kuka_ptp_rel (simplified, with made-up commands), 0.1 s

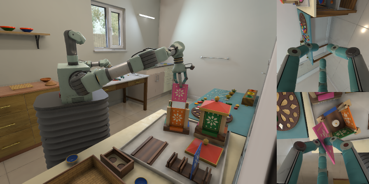R joints 115 29 -107 53 -120 117 -4, 645 -318 281, 13 -14 -98, -96 23 -16, 0, tips 0 -6 145, 9 5 146, -5 2 145. L joints 99 86 -95 104 149 -62 -8, 479 359 220, 44 -70 -57, -66 17 -73, 32, tips 0 19 146, 17 -10 146, -29 -17 146. Torso joints 326. Base. Camera -38 -1010 521, 44 85 -30, 89 -46 1

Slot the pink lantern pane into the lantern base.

R: PTP_REL {A1 -0.23, A2 0.17, A3 0.12, A4 0.38, A5 -0.03, A6 -0.26, A7 0.39}
R: GRIP(30.4)
L: GRIP(32.8)
